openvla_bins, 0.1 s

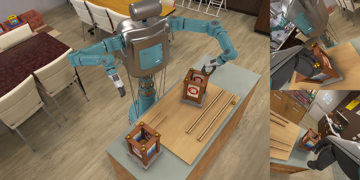R -89 14 1303, 10 68 72, 42 63 -65, 35, tips 15 22 124, 24 72 125, 7 71 125. L 535 -123 1490, 9 68 72, 97 11 -23, 17, tips 16 -32 124, 24 -66 125, 6 -63 124. Base. Camera 2101, -10 -68 -73

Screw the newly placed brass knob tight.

128 128 128 128 128 128 92 128 128 128 128 128 128 128 128 128 128 128 128 132 156 158 6 128 128 128 128 128 128 128 128 128 128 128 128
